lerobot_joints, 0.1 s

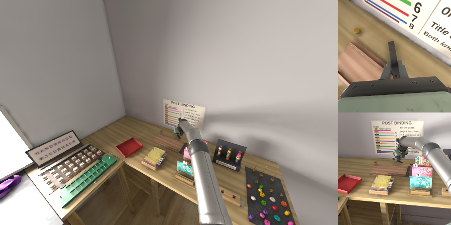R joints 10 74 16 35 -9 44 -10, 874 -55 52, 49 7 -87, 10 -99 -2, 19. Torso joints 475. Base. Camera 23 139 736, 88 -11 -46, -12 -99 0
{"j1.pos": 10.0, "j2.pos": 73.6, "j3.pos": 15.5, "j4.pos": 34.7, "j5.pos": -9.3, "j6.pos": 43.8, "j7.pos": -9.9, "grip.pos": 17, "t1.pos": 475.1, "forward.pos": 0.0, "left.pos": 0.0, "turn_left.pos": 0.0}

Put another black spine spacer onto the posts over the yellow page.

{"j1.pos": 6.3, "j2.pos": 69.3, "j3.pos": 12.1, "j4.pos": 38.9, "j5.pos": -9.8, "j6.pos": 49.2, "j7.pos": -1.4, "grip.pos": 12, "t1.pos": 474.9, "forward.pos": -0.1, "left.pos": 0.1, "turn_left.pos": 0.0}
